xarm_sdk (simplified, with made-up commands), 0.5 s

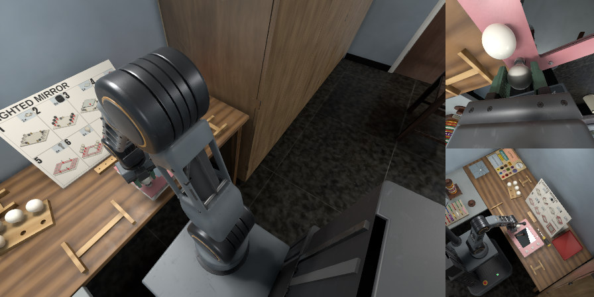R 384 -11 863, 0 0 -100, -27 -96 0, 40. Base. Head -55 53. Camera -18 106 1454, 35 -50 -80, -82 -57 0
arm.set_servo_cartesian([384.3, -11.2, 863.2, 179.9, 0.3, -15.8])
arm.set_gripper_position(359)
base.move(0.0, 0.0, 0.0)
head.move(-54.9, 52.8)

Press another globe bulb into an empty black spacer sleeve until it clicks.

arm.set_servo_cartesian([384.2, -11.1, 855.9, 179.9, 0.3, -15.8])
arm.set_gripper_position(303)
head.move(-54.8, 52.8)
